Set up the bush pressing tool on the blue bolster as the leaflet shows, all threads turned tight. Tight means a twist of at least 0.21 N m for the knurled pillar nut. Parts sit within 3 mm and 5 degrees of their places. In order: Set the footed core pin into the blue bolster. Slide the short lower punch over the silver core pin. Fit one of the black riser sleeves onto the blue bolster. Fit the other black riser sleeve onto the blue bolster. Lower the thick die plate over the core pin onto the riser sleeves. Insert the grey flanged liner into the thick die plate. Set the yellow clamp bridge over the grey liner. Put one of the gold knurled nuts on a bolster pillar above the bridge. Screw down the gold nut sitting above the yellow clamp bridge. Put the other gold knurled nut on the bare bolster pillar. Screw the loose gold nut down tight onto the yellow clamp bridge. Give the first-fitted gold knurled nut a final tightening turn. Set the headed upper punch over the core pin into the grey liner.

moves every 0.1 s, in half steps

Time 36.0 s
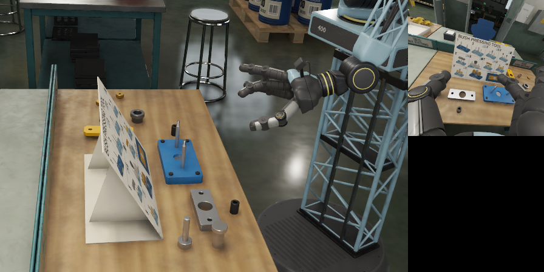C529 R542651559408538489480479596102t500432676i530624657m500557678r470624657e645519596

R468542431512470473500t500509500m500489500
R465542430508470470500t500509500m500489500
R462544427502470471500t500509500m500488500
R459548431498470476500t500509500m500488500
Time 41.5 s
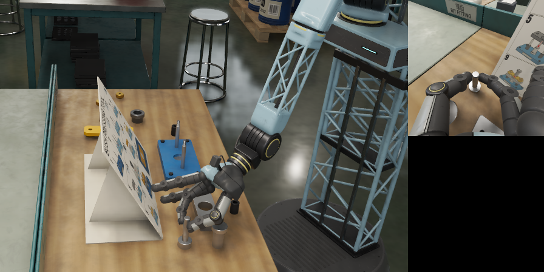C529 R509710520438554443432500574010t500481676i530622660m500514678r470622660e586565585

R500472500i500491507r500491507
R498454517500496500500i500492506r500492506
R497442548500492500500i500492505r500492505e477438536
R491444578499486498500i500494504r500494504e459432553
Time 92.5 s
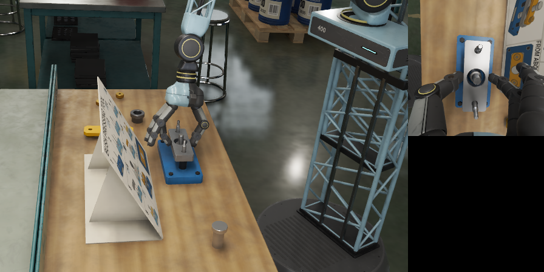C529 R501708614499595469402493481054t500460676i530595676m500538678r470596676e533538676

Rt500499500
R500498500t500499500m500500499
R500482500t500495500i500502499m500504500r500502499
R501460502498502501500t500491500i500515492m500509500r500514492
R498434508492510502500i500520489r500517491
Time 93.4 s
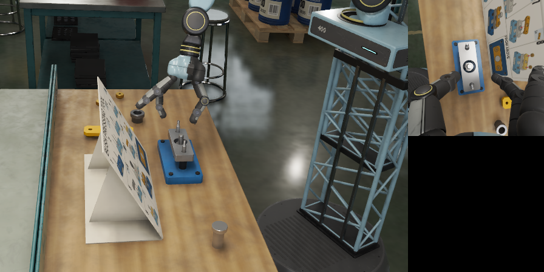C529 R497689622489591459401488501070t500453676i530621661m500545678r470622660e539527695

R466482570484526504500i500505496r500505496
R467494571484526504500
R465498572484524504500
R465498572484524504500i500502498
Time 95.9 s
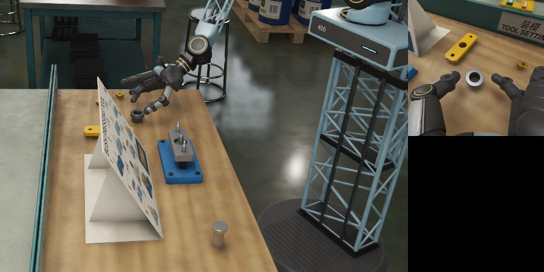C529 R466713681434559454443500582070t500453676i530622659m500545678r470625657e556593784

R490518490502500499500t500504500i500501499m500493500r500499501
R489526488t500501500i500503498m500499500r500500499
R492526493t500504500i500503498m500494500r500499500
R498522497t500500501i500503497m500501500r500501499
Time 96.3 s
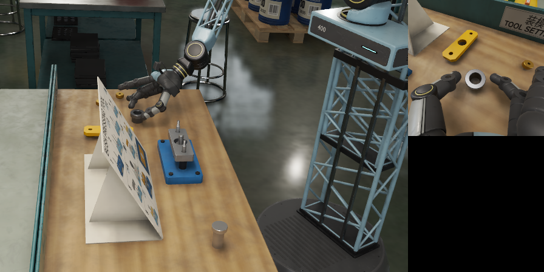C529 R464718679434560455443499582065t500454676i530623658m500542678r470622660e554597782

R499516498t500500501r500503497
R499510498t500499500r500503497
R500506500i500503497r500504496
Rm500501500r500503497
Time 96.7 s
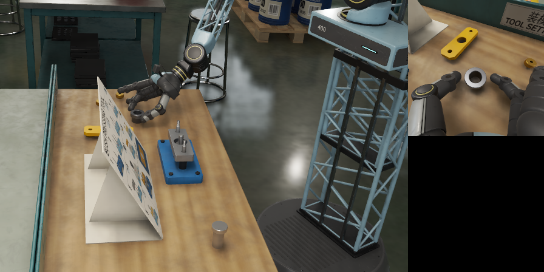C529 R464721679434560455443499582065t500454676i530622660m500543678r470620661e553599782

Rr500503497
hold
Rr500503497
Rr500503497
Rr500506494
Rt500502500i500503497m500498500
Rt500505500m500495500r500507494
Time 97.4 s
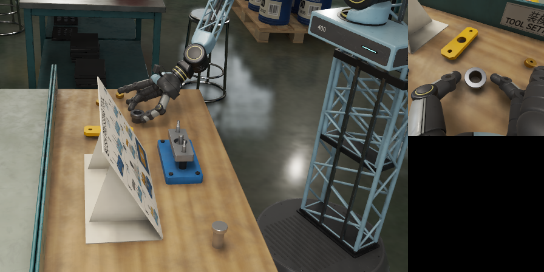C529 R464721679434560455443499582064t500455676i530622659m500542678r470619662e553600782

hold
Rt500505500i500503497m500495500
Rt500505500m500495500
Rt500505500m500495500
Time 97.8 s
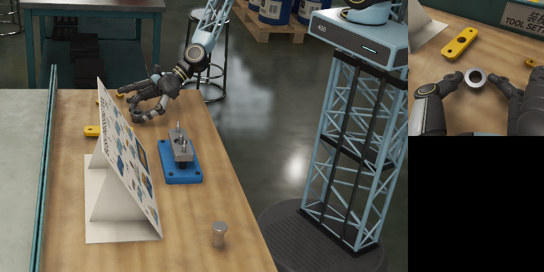C529 R464721679434560455443499582053t500460676i530621660m500536678r470624658e553600782

Rt500505500m500495500
Rt500506500m500495500
Rt500501500m500495500
Rt500505499i500503497m500493499
Rt500515496i500500499m500479494r500497502
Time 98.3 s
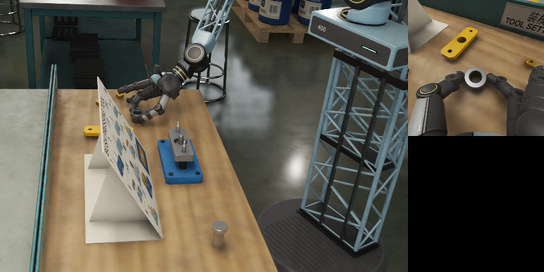C529 R464721679434560455443499582046t500463676i530620661m500532678r470624658e553600782

Rt500524492i500496503m500466487r500493506
R500496500t500526491i500494505m500463485r500491507
R500482500t500527491i500495504m500462484r500493506
R502460499i500496503r500495504
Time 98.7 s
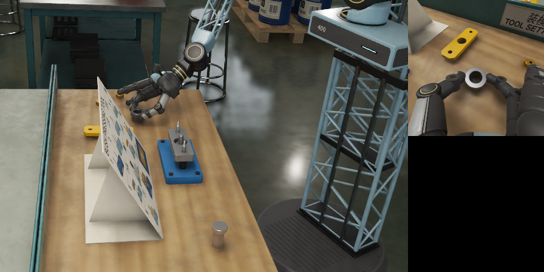C529 R464720679434560455443500582043t500465676i530613667m500531678r470612668e553599782

R503432494500490500500i500496502r500497502
R508410486500480500500i500497502r500497502
R519408469500472500500
R532418446500468500500i500495503r500497502
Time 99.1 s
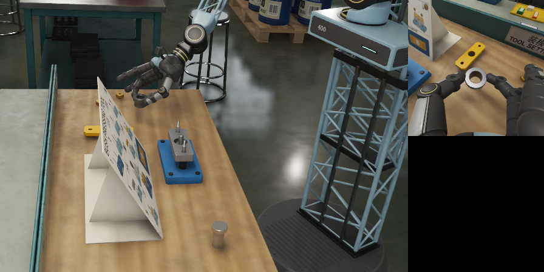C529 R467702674441560446432499573043t500465676i530609669m500531678r470609670e556584783

R542440424499466498500i500496502
R548454414500466500500
R552466409500466500500i500496502
R553466406498466501500i500495503
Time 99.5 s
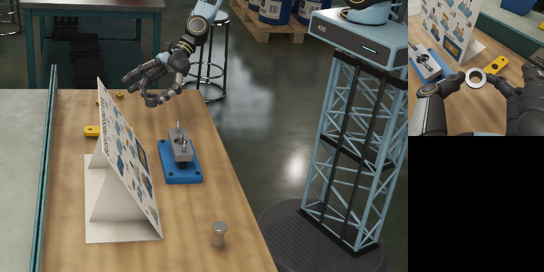C529 R477693656456560433416499555043t500465676i530603672m500531678r470607671e553577779

R551468407497466499500
R552468409499466498500
R551468407500466500500
R551468407500466500500
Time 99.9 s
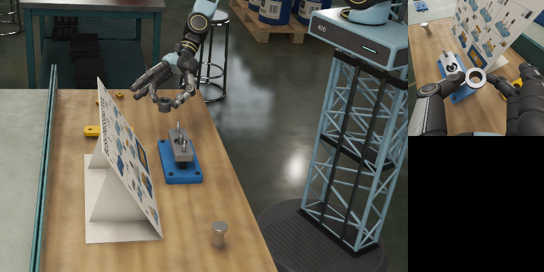C529 R489687636473560425406499533043t500465676i530600675m500531678r470607671e548575773

R551468407498466501500
R549474411499468498500
R544502418499468498500
R535530432500470500500
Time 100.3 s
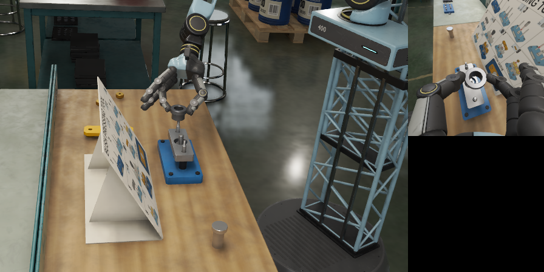C529 R499685618492560421400500510043t500465676i530600675m500531678r470607671e540576763

R521542461498478501500
R508534486498488501500
R501522502
R501512502500498500500
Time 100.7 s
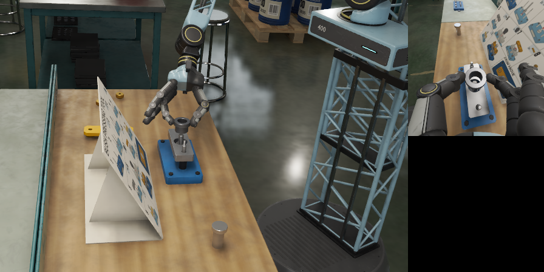C529 R501691615498560420400500502043t500465676i530600675m500531678r470607671e537586761

R500506500
hold
hold
hold
hold
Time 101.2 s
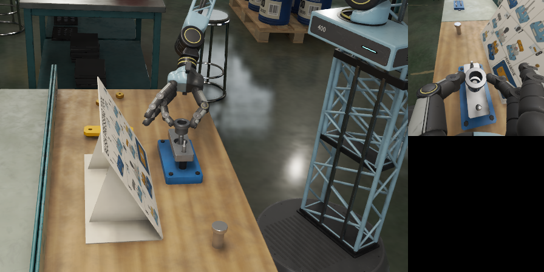C529 R501692615499560420400500501043t500465676i530600675m500531678r470607671e537587760

R500502500
R500510500503500501500
R500516500
R502516499
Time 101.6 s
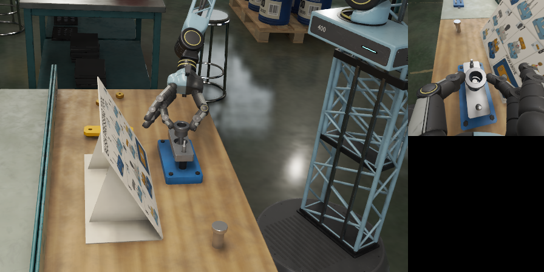C529 R501695615499561421400499501043t500465676i530600675m500531678r470607671e536587759

R503518501
R501518502
R500518500
R500518500
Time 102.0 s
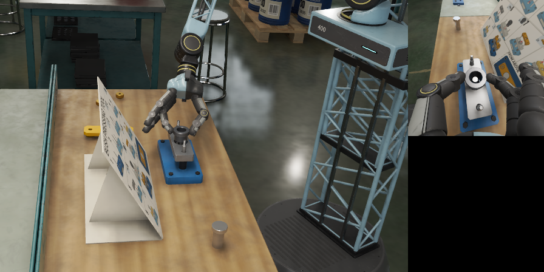C529 R501699615499561421400499501043t500465676i530600675m500531678r470607671e535591759

R500518500
R501518502
R501518502
R501518502
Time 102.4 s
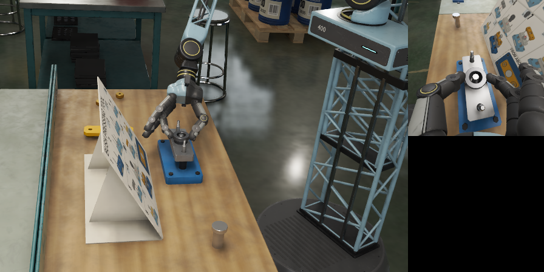C529 R501703615499561421400499501043t500465676i530600675m500531678r470607671e535594759

R500514500
R500508500
R500502500
R501500502
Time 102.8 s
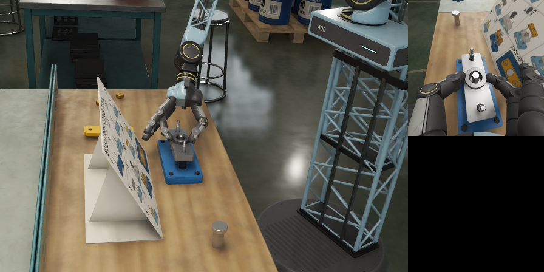C529 R501705615499561421400499501043t500465676i530600675m500531678r470607671e535596758

hold
hold
R500498500
hold
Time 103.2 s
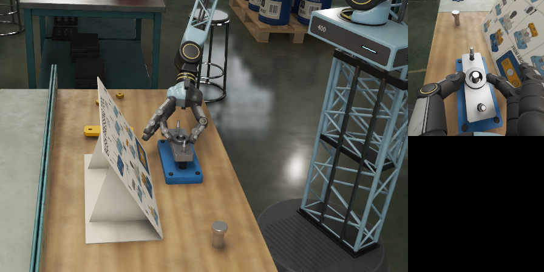C529 R501705615499561421400499501043t500465676i530600675m500531678r470607671e535597758

hold
R500500500t500513497m500480494
R500500500498500501500t500501500m500499500
Rt500499500m500501500
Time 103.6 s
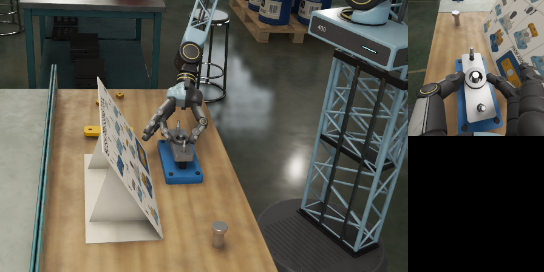C529 R501706615499560420400499501045t500464676i530600675m500532678r470607671e535597759

hold
Rt500499500
R500496500m500500499
R500482500t500496500i500502499m500504500r500501499
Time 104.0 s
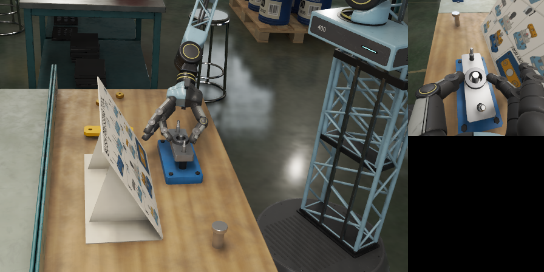C529 R501705615498560420400499501049t500462676i530600675m500534678r470607671e535597759

R500464500502504499500t500491500i500513492m500510500r500509493
R494446506503516496500t500490499i500518488m500510500r500514490
R484440511506528494500t500494500i500517488m500506500r500513490
R463454523508536493500t500498500i500511491r500510492
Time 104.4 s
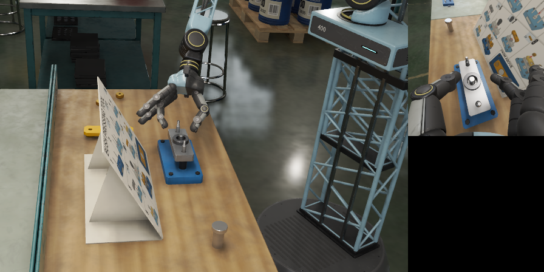C529 R498694617489563423401502515066t500454676i530618663m500543678r470619661e535583757

R445474533508538493500i500508493
R436492538508538493500r500504497
R435498539508538493500i500504497
R435502539508538493500
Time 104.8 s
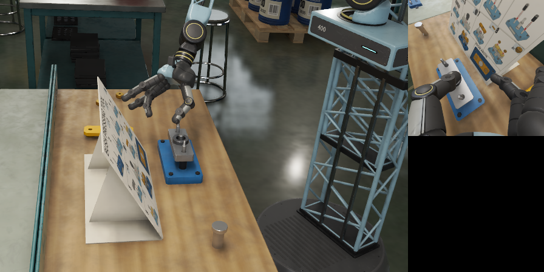C529 R486692624474567430408505539066t500454676i530624657m500543678r470624658e535567750

R435506539510538492500r500501499
R433504540510538494500e490434428
R432502538510538494500e490436421
R434504537510538494500e490442416
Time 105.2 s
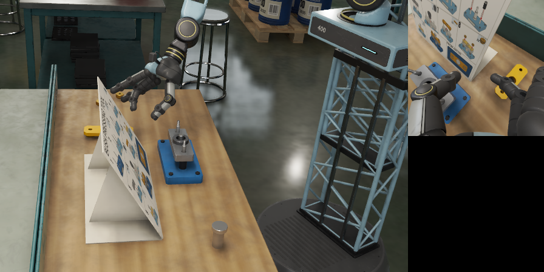C529 R470694633459573445424506565066t500454676i530625657m500543678r470623658e533555738

R434504537510538494500e490446412
R432504538510538494500e490448405
R434506537510538492500
R434514537510540492500
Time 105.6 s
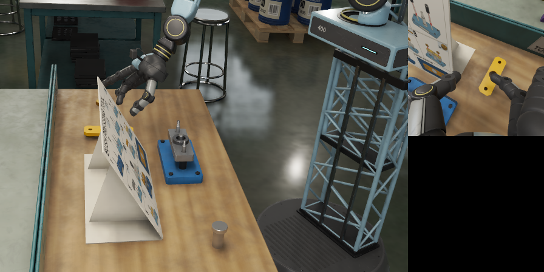C529 R456695642450578462445506584066t500454676i530625657m500543678r470623658e531546722

R436524533510540494500
R445540528510538494500
R455554523512538493500
R469568515512538493500
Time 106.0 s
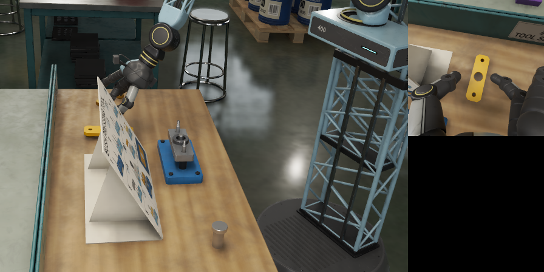C529 R444704648446582482471502596066t500454676i530625657m500543678r470623658e528546700

R482570505510536494500
R494556501507524496500
R498538501505514497500
R501524502
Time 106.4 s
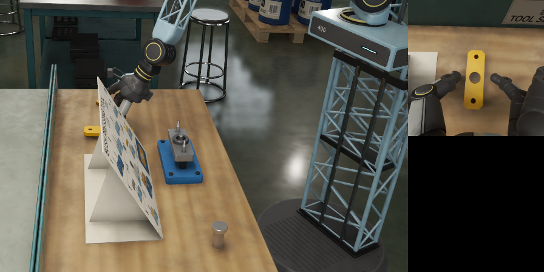C529 R443713649447584492485499599066t500454676i530625657m500543678r470623658e526552681

R501514497
hold
hold
R501502502500502500500
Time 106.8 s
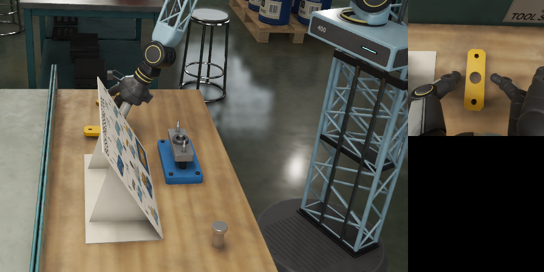C529 R443715649447584494486499599066t500454676i530625657m500543678r470623658e525554679

hold
hold
hold
R502516499
R502532499502500499500
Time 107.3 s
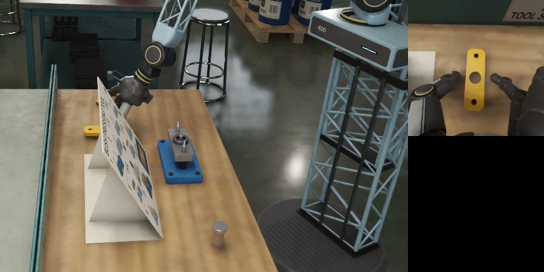C529 R443716649447584494487499599066t500454676i530625657m500543678r470623658e525555679

R500538500
R500526500
R501516502
R500508500
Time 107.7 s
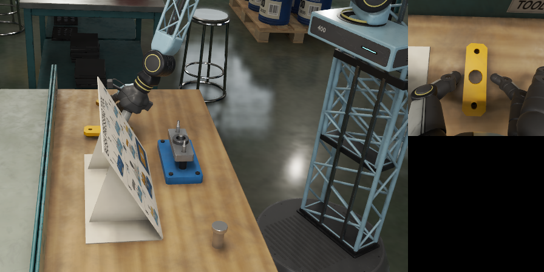C529 R443722649447585495487498599066t500454676i530625657m500543678r470623658e523560679

hold
hold
hold
Rt500502500m500498500
Rt500505500m500495500
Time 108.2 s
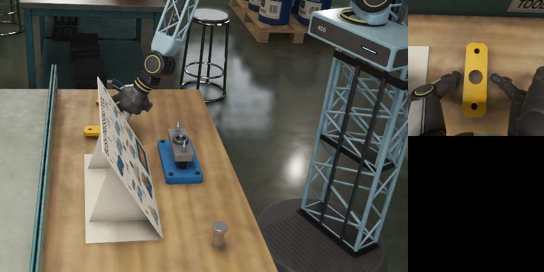C529 R443723649447585495487498599066t500454676i530625657m500543678r470623658e523560679

hold
Rt500505500m500495500
Rt500505500m500495500
Rt500505500m500495500
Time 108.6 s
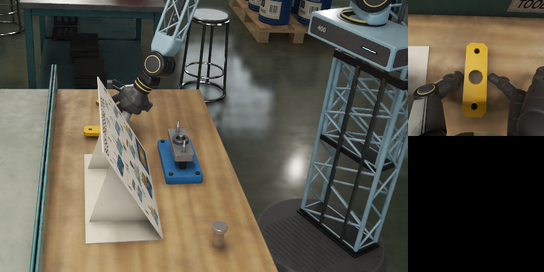C529 R443723649447585495487498599055t500459676i530625657m500537678r470623658e523560679

Rt500505500m500495500
Rt500505500m500495500
Rt500501500m500495500
Rt500505499m500493498r500501499
Rt500514496i500496503m500479493r500498502
Rt500524493i500492506m500466487r500494505
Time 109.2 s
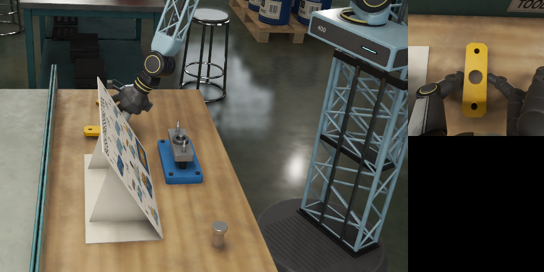C529 R443723649447585495487498599045t500464676i530623658m500532678r470622659e523560679

R500498500t500525492i500492506m500464486r500491507
R501482502500498500500t500526492i500492506m500463486r500491507
R505462502500492500500i500492506r500494504
R521440500501480502500i500492505m500463485r500497502
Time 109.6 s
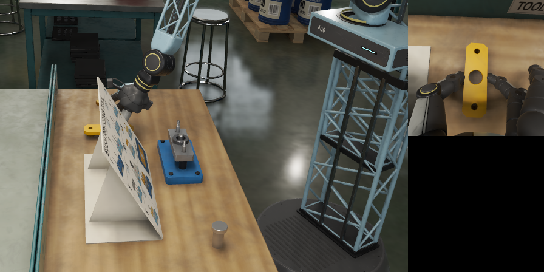C529 R443720649448585494485498599043t500465676i530613666m500532678r470609669e524558680

R545428498500468500500i500492505
R564430496500462500500i500492505
R573436496498460501500i500492505
R576440492497458499500i500492505
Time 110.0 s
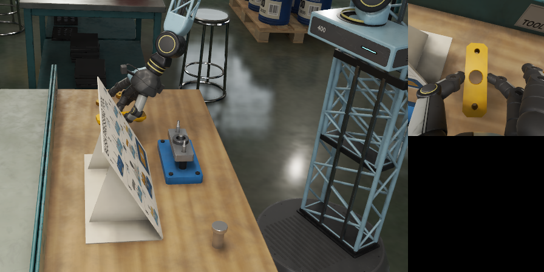C529 R455707648450585481461497592043t500465676i530603672m500532678r470606672e528545696

R575440490497458499500i500493504
R574438484500458500500
R574440477500460500500
R569438471499460498500
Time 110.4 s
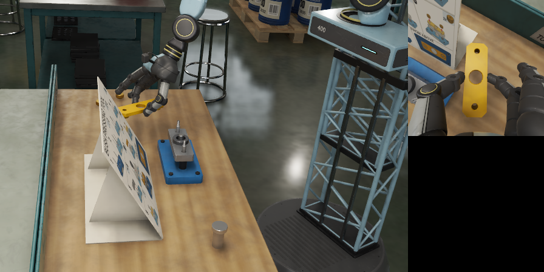C529 R470696645457585468436497577043t500465676i530597676m500532678r470606672e535535709

R567438467499460498500
R562438463497458499500
R560440455497458499500
R553438452499460498500
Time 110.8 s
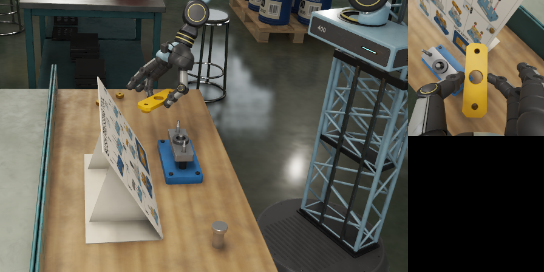C529 R484684637469585457416497555043t500465676i530597676m500532678r470606672e542527717

R552438446499460498500
R547440441499460498500
R545444441499460498500
R542452435497458499500
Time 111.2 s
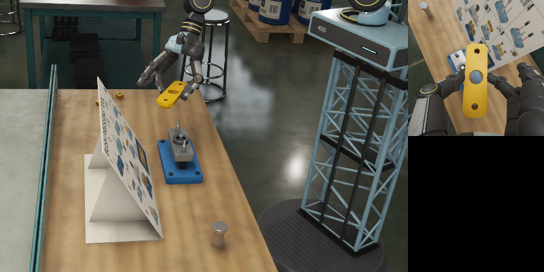C529 R494672626483585450404497529043t500465676i530597676m500532678r470606672e546522718

R540470432497458499500
R529516449499460498500
R515560469500460500500
R505584488499462498500
